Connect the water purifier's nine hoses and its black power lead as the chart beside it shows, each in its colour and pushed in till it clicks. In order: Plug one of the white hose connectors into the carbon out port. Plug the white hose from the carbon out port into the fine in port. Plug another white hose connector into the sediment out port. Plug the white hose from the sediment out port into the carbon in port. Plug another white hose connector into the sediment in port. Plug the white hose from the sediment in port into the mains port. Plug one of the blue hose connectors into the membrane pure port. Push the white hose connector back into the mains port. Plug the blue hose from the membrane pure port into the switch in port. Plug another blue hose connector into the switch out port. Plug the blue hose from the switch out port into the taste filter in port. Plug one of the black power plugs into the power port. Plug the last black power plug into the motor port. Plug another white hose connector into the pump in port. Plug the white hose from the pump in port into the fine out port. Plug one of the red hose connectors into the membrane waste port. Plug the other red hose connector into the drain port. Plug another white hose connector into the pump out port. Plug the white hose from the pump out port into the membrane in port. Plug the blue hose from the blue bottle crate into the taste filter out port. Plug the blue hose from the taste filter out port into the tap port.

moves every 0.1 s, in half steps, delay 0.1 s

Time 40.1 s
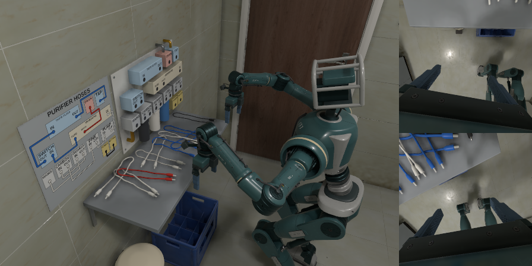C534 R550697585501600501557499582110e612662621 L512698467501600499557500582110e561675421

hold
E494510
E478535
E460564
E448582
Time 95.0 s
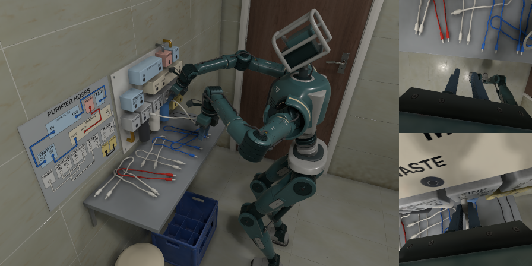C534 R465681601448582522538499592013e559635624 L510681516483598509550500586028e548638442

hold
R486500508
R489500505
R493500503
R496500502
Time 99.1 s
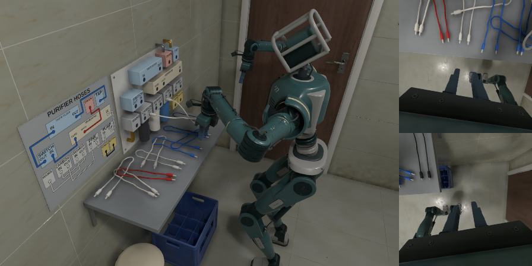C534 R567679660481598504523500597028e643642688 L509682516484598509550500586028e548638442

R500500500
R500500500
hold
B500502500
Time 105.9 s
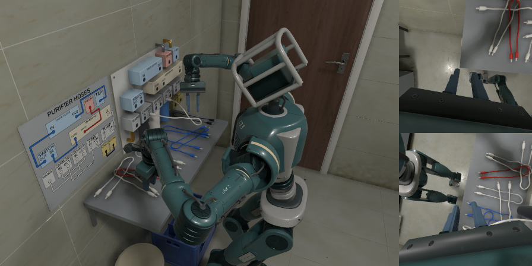C534 R496665539504591459400500491028e552634606 L463682440483598509549500587028e503638368

R476546473496462500500e452518478
R475548475493462499500e452522476
R475552475495462498500
R475552475495462498500
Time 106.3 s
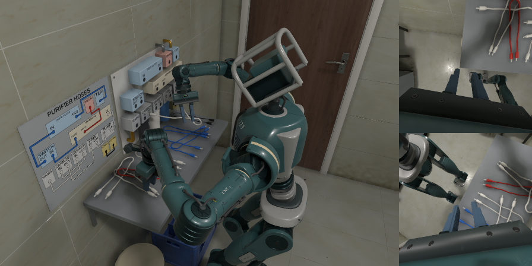C534 R492674534515589458406500466028e544637602 L463682440483598509549500587028e503638368

R475554475495462498500
R475552475495462498500
R475552475495462498500
R475552475495462498500
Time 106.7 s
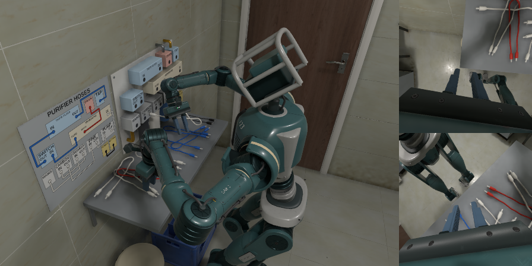C534 R486687528530588462422500438028e530646592 L463682440483598509549500587028e503638368

R474552478497462497500e457524451
R474552478497462497500e456518444
R474552478497462497500
R477552479497464497500
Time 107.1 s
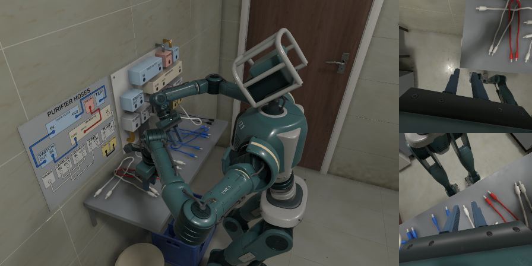C534 R481697524541586469440500420028e522650583 L463682440483598509549500587028e503639368

R480552482497470497500
R487548490499478498500
R494542496500488500500
R497528499500494500500
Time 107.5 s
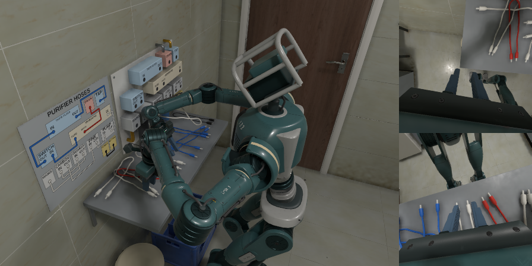C534 R477708520548585477457500410028e516656571 L463682440483598509549500587028e503639368

R500516500
R500506500
hold
hold
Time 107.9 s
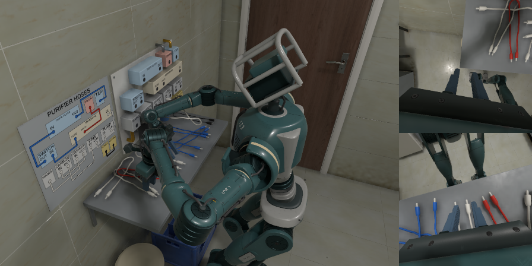C534 R477711520549585478458500409028e515658570 L463682440483598509549500587028e503639368

R500516500501502502500
R498532501501502504500
R498544501502502506500e503510503
R498546501500504506500
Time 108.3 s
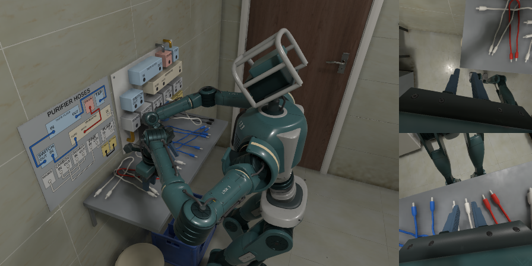C534 R477717520546586478457500410028e515660570 L463682440483598509549500587028e503638368

R500542500500504504500
R500534500501502502500
R498520501
R498510501501500502500
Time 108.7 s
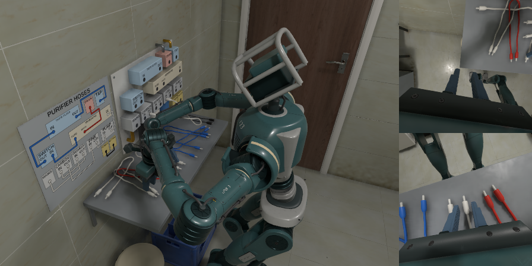C534 R477724521544587478456500410028e516663570 L463682440483598509549500587028e503638368

hold
R500500500
hold
hold
R500506500499500496500
